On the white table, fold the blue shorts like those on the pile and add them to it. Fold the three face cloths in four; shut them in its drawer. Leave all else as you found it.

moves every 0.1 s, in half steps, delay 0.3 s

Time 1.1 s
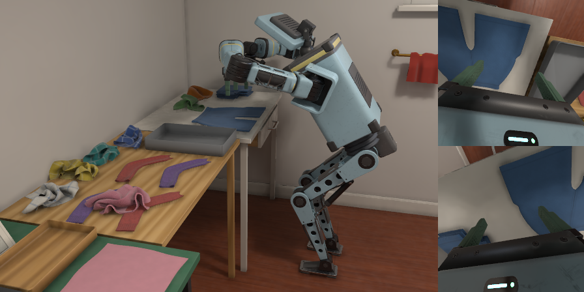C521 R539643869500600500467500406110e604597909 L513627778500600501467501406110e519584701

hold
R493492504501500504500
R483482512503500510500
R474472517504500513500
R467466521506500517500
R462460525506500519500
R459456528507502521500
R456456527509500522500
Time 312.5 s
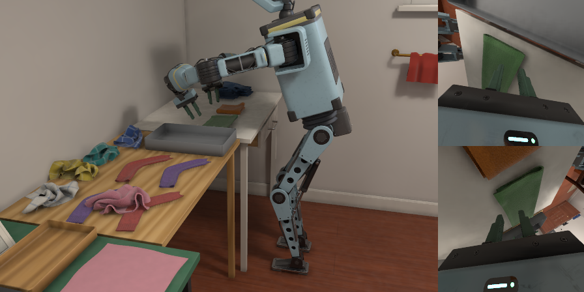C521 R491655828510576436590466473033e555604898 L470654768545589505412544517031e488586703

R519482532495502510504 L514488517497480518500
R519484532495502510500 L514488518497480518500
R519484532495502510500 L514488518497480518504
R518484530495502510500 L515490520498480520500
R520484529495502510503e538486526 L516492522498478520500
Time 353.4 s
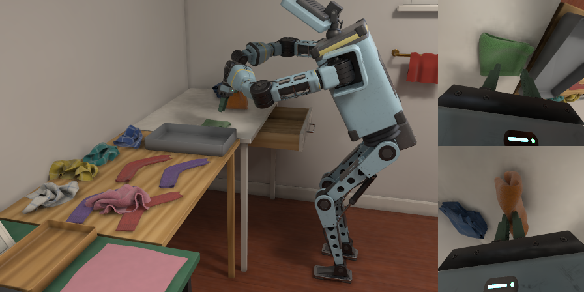C521 R522645858493592539470536411009e595585872 L499650774471595488474480405043e545614711

R554494523 L497506511
R557496521 L497506511
R561496520500502500500 L497506511
R566496521 L497504511
R568498520e552492538 L499506511
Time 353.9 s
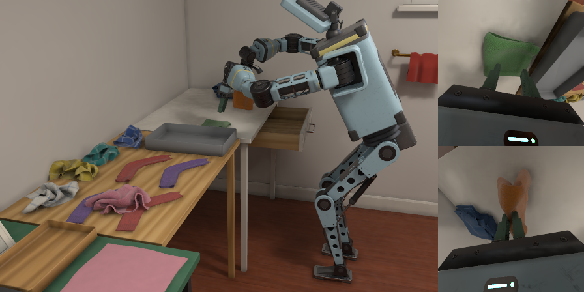C521 R535643864494591541470537412009e605583883 L498652777471595488475480405043e545614714

R569498518 L499506511
R568498516 L497506509
R566500516501502497500 L497506509
R564500517 L497506511
R562500516 L497508511
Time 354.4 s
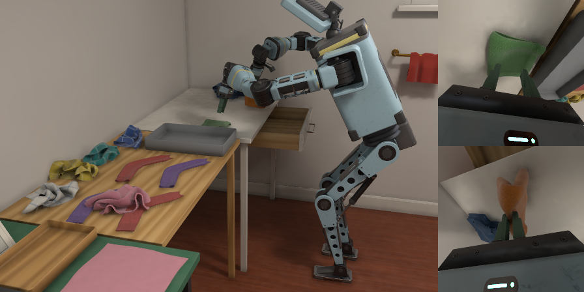C521 R553642870494591540469537412009e620582894 L498654780471595488475480405043e546614717

R561502514500502500500 L497506511
R563504511 L497506511
R563506511 L497506511
R561508512e553500514 L497508509
R558508511502502499500 L497508511
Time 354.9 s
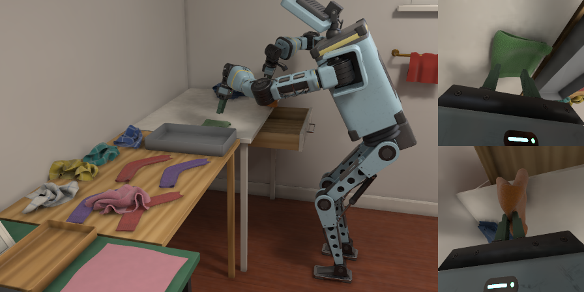C521 R571642874494591540468537413009e636584900 L497655783471595488474480405043e547613721

R556508509 L497508511
R554510510 L497506511
R549512509499502498500 L497508509
R542512507 L499508509
R538512507 L499510509
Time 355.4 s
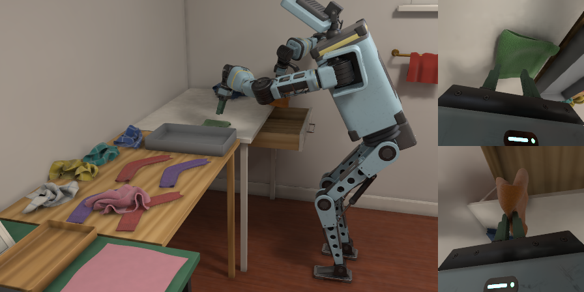C521 R587644877494591541468537413009e651586904 L496657786471595488474480405043e548613725

R534516508502502499500 L499510509
R530520507 L499510509
R525526505 L499512509
R522530503 L499514509
R514520504
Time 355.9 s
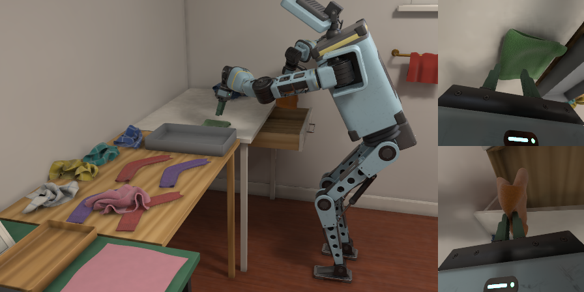C521 R598648879495591541467537413009e661588904 L496660788471595488474480405043e549613728

hold
L500500500
hold
hold
hold
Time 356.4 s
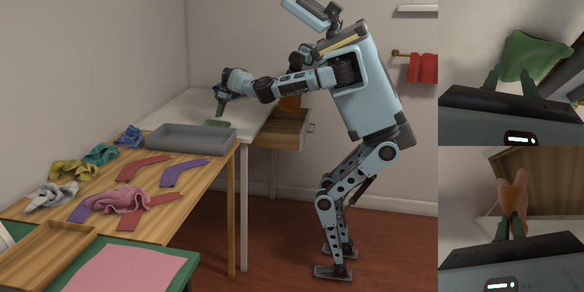C521 R602652879496591541467537413009e664590904 L496662790471595488474480405043e550614729

hold
hold
R500500500
hold
hold
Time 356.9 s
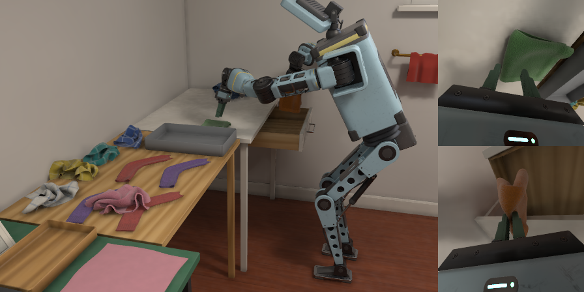C521 R602652879496591541467537413009e664590904 L496662790471595488474480405043e550614729

hold
R496516493
R494530487
R494534489
R495530497
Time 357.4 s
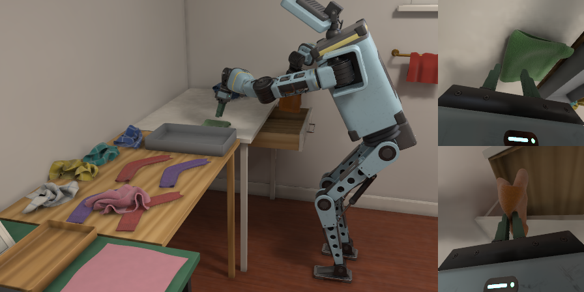C521 R602653879495591541467537413009e663590904 L496662790471595488474480405043e550614729

R501526510503500501500
R505524522504500501500
R510522530506502498500
R512520536506502498500
R511522534506502498500
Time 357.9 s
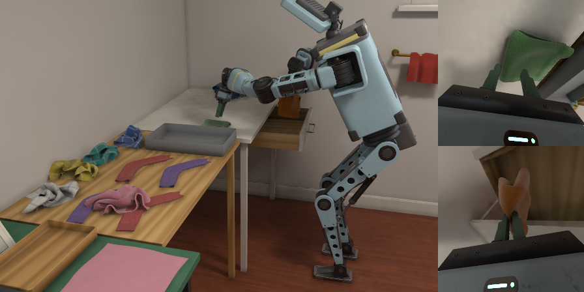C521 R601661879495591542467538414009e661592904 L496662790471595488474480405043e550614729

R509524527506502498500
R505526515
R501530504504500499500
R496532495
R496532489
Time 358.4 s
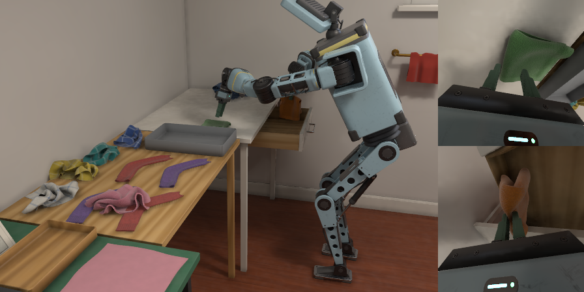C521 R604668887497589546467542416009e665594904 L496662790471595488474480405043e550614729

R494528481
R492524475
R491524473e464508499
R494524475498500501500e467508496
R492524475e470508497
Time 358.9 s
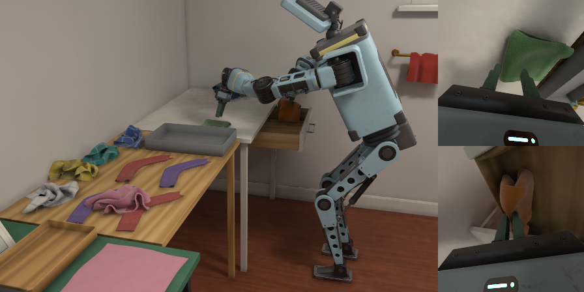C521 R603676884498588547467543416009e657597904 L496662790471595488474480405043e550614729

R494526475496500501500
R492526475
R493528477496498501500
R493528477492498502500
R493528477489498504500
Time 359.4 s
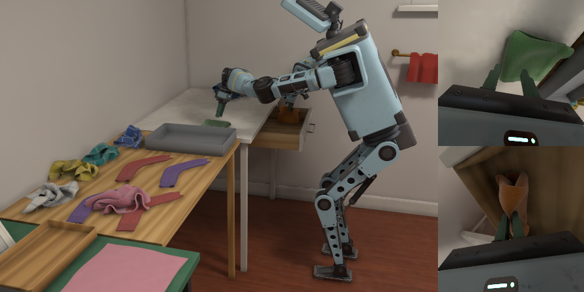C521 R601683877497589544467541415009e649600903 L496662790471595488474480405043e550614729

R493530477487498504500
R493532479485498505500
R494534483481496506500
R495532485479496507500
R497520490485498505500
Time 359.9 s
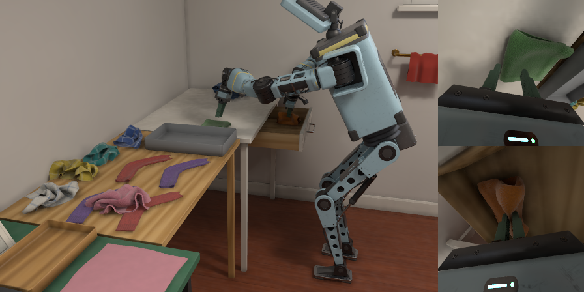C521 R599691871494593536467532411009e647603902 L496662790471595488474480405043e550614729

hold
hold
hold
hold
R499502496504500499500
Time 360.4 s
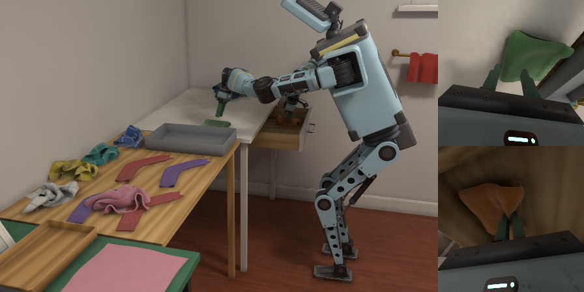C521 R598697868490596525468521408009e649604902 L496662790471595488474480405043e550614729

R497502490508500498500
R498504486511502496500
R497504484513504496500e454512488
R497504484515502495500
R495502485515502495500
R498502486513502496500
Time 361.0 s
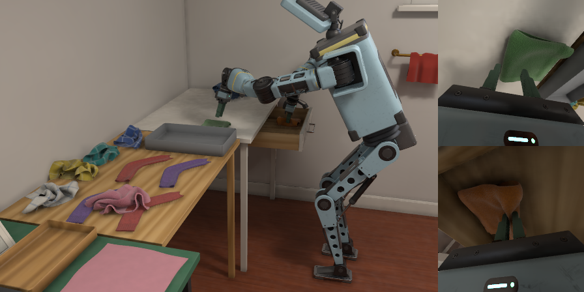C521 R597697866492594532468528409009e642606900 L496662790471595488474480405043e550614729

R496500489511502496500
R498500492
hold
hold
R501500502502500499525
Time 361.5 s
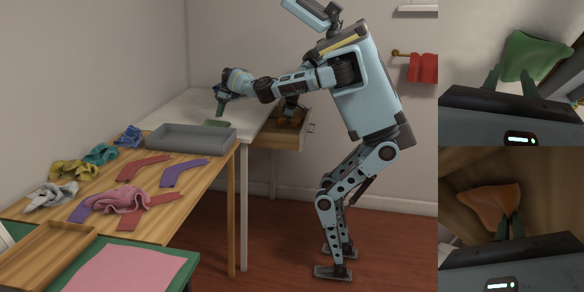C521 R596698862496590543468539414009e633610897 L496662790471595488474480405043e550614729

hold
R500500500500500500500
hold
hold
hold
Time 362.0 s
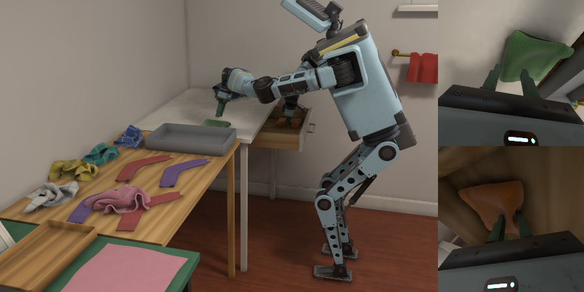C521 R596698862496590543468540414034e633610896 L496662790471595488474480405043e550614729

R501484489
R501468479500500500503
R503458476
R502454480498500501500
R500450487490500503500e514470512
R500448494482498504500
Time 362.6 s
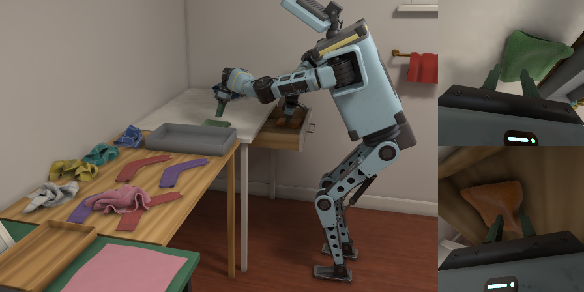C521 R597693859496590543468539414037e632609896 L496662790471595488474480405043e550614729

R500448500478496505500
R501450504479496507500
R502454506481498506500
R501462508485498505500
R500478506490498503500
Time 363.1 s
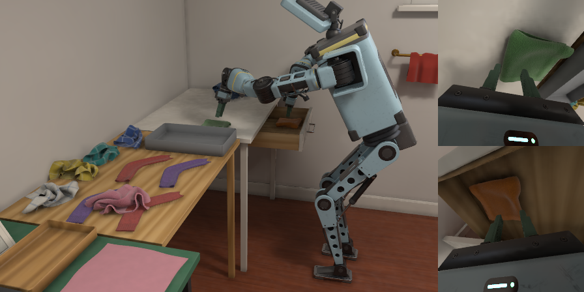C521 R597679857492595531468527409037e643600902 L496662790471595488474480405043e550614729

hold
hold
R498500501
R499496503
R499484509498500501500 L500502500
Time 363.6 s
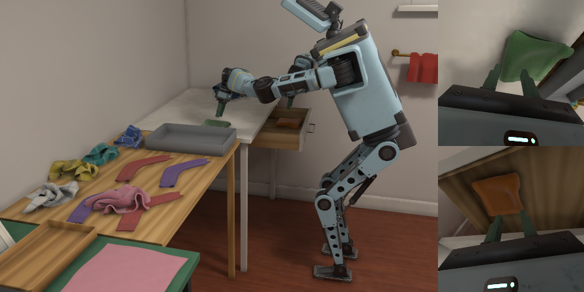C521 R597672858488597521469517407037e651597903 L496662790471595488474480405043e550614729

R499472515496500501500 L500504500
R497462522494498502500 L500506500499500498500
R492456526492498501500 L500506500499500496500
R488454527492498501500 L501508502499502496500
R486454528492498502500 L501510502499502496500
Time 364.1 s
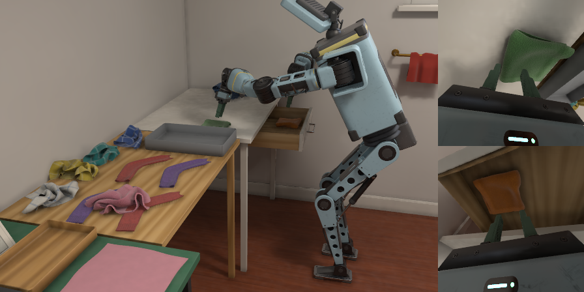C521 R596668861488597520469515406037e656594904 L496663790471595488474480405043e550614730

R482454529490498503500 L500510500499500496500
R478456530490500503500 L500510500499500496500
R476458531494500502500 L498512501
R473458532496498501500 L498512501499500498500
R469460533496498501500 L500512500
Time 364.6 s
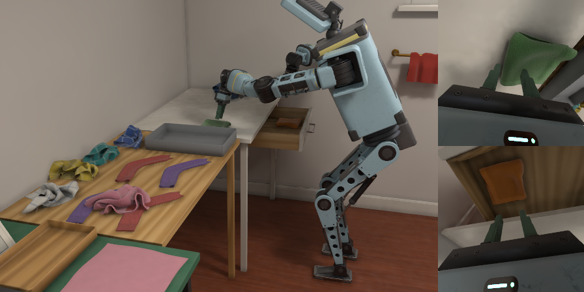C521 R592655869486598511470506405037e665590904 L496665790475596486473479406043e551614732

R468464531496500501500 L500514500
R468468529 L500514500499500498500
R465472528498500501500e482488502 L498512501
R466478526498500501500e482484502 L498512501
R471482522498500501500e485490501 L500510500
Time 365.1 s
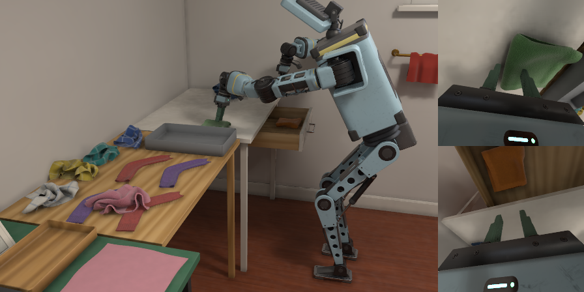C521 R584644878484599507471502404037e663588904 L495669790476596486473479406043e552614734

R485490513 L500506500
R495496504
hold
hold
hold
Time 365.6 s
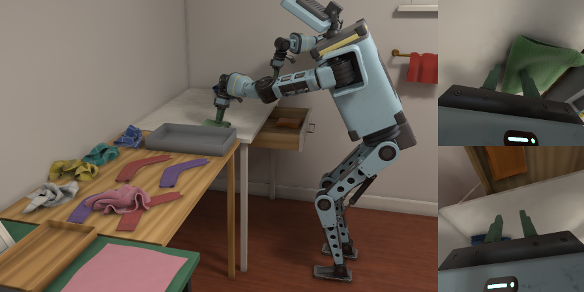C521 R578639883484599505471501404037e659586904 L495671790477596486472479406043e553615735

L500504500
hold
L500506500
L500506500
hold
L500504500
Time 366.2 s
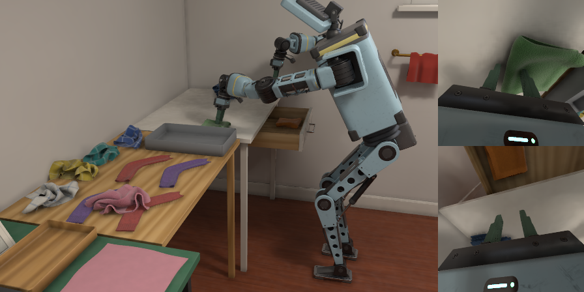C521 R578639883484599506471501404037e659586904 L495672790476596486473479406043e553615735

hold
L500506500499500498495
L499506498
L499504496502500499495
L498504494
L498506494500500500494
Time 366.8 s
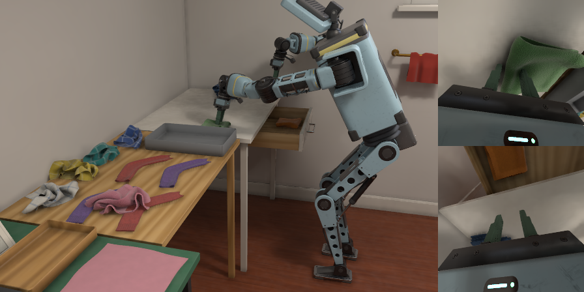C521 R578639883484599506471501404037e659586904 L495672790477596485472479406038e553615736

L498506492
L498506494502500499494
L498506492
L498508492500500500493
L497508490
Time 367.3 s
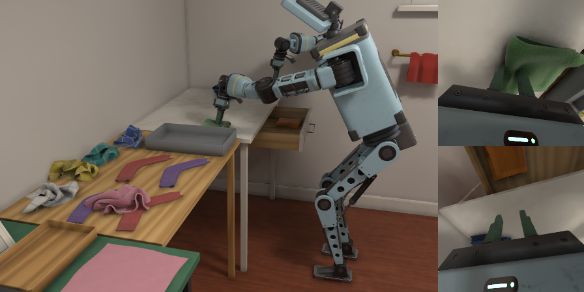C521 R578639883484599506471501404037e659586904 L495672789476596486472479406024e552616733

L497508490499498498492
L497506490
L499508492500500500494
L499508490500500500500
L499508490499500498495
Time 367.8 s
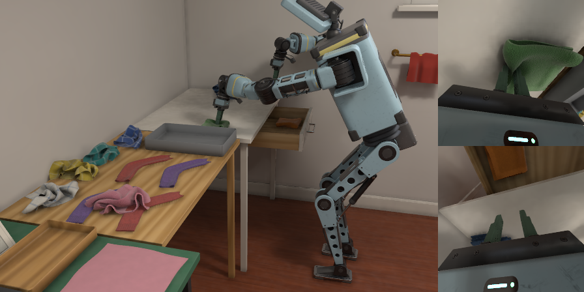C521 R578639883484599506471501404037e659586904 L494671788477596486473479406013e552616732

L496508489499498498495
L497508490499498498495
hold
L498506492
hold
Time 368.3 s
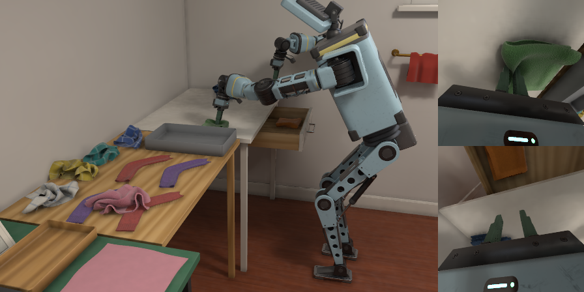C521 R578639883484599506471501404037e659586904 L494671786477596486473480406009e551616731

hold
hold
L496490489496498501500
L493476477492498502500
L491468473490498503500
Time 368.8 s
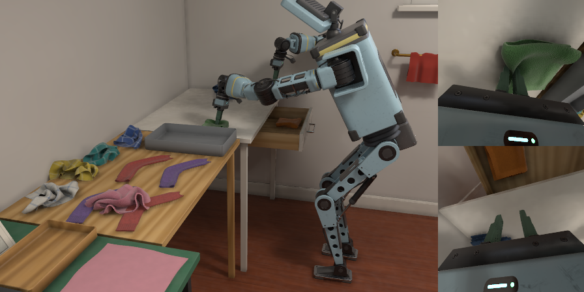C521 R578639883484599506471501404037e659586904 L494671786477596486473480406009e551616730

L495460478489496504500
L498454486489496504500
L499452492490498503500
L506448494492498501500
L511440496492498501500
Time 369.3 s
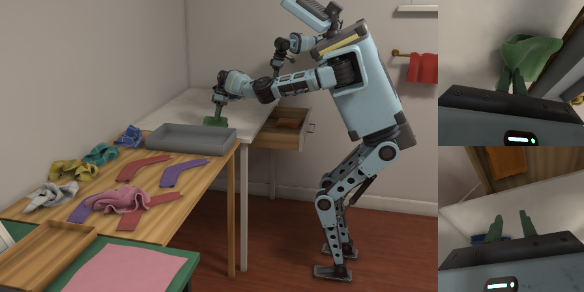C521 R577639883484599506471501404037e659586904 L492662781475594477476471407009e549612728

L519438500492498502500
L526440502494498502500
L530452501494498502500e494480494
L532468502494500502500e494480494
L538482507496500499500e494484496
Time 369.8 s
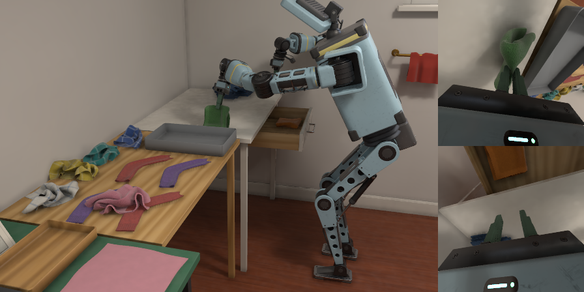C521 R578639883484599506471501404037e659586904 L497646780474592471478465409009e547607728

L544490511e496488495
L550494517e497486499
L556494524499498498500e499478509
L564496528e500474513
L569494530e501472516
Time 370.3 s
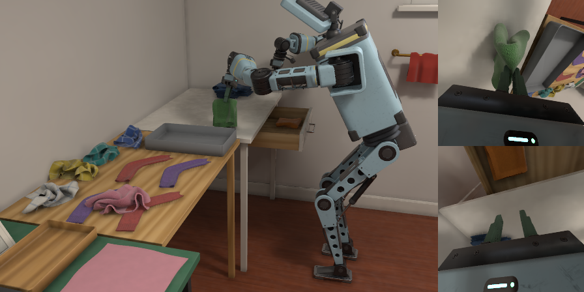C521 R577639883484599506471501404037e659586904 L508640783473591469478463410009e546602726

L571496532e504472520
L571498530499498498500e506470523
L568498528e507468527
L567500525e508468525
L566500523e509464522
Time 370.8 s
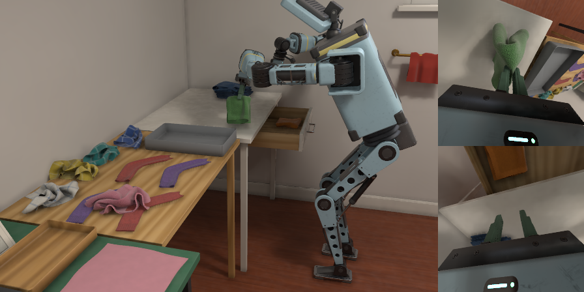C521 R578639883484599506471501404037e659586904 L527639791474591469479463410009e547595731

L565500519499498498500e511462526
L567502518e514464529
L567502518e517460526
L566504516e519456527
L564508515e521466531
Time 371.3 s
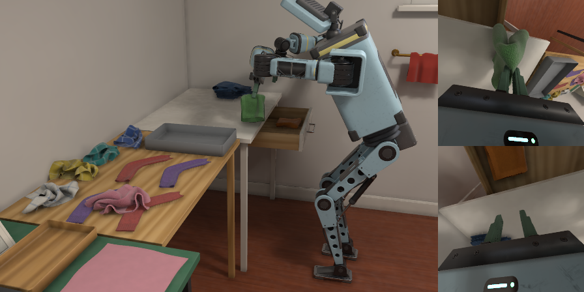C521 R578640883484599506471501404037e659586904 L545640797475592468479463410009e549585737

L561510514e520480529
L559506512499498498500
L556508509
L550512505
L544510505
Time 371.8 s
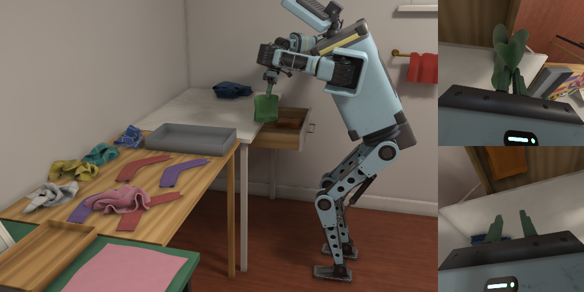C521 R578639883484599506471501404037e659585904 L563641801476592468479463409009e554578745

L539512504497500499500
L534518502e507524515
L530524501e504538511
L525530498e502538508
L518530498e504536507
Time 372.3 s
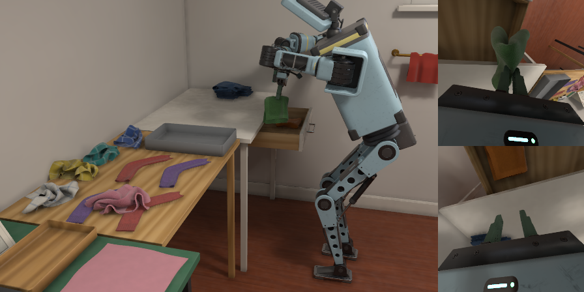C521 R577640883484599506471501404037e659586904 L575645802477592467479463410009e557582749

L510522499e504526505
L504508501
hold
hold
hold
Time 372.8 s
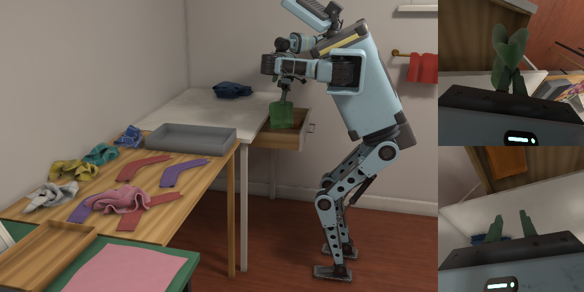C521 R577639883484599506471501404037e659586904 L579651802477592467479463410009e558589751

hold
hold
hold
hold
hold
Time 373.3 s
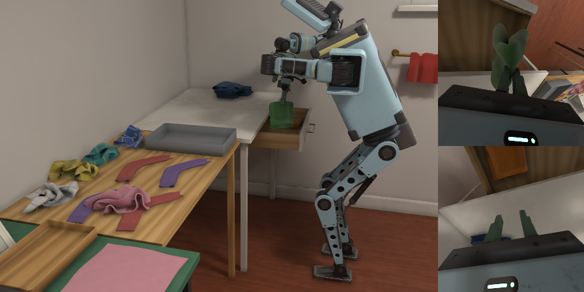C521 R578640883484599506471501404037e659586904 L579651802477592467479463410009e558589751

hold
hold
hold
hold
hold
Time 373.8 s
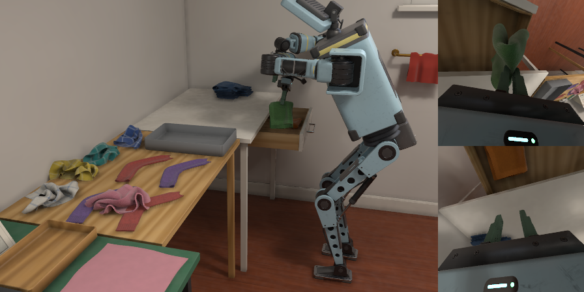C521 R577640883484599506471501404037e659586904 L579651802477592467479463410009e558589751

hold
hold
hold
hold
hold
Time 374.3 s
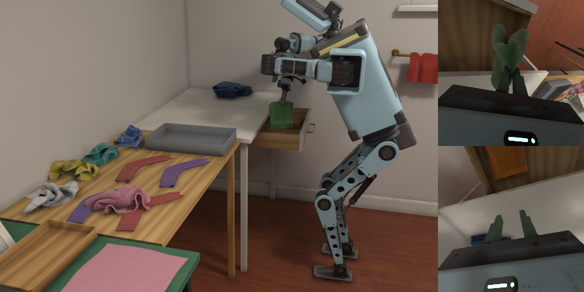C521 R577639883484599506471501404037e659586904 L579651802477592467479463410009e558589751

hold
hold
hold
hold
L500502500
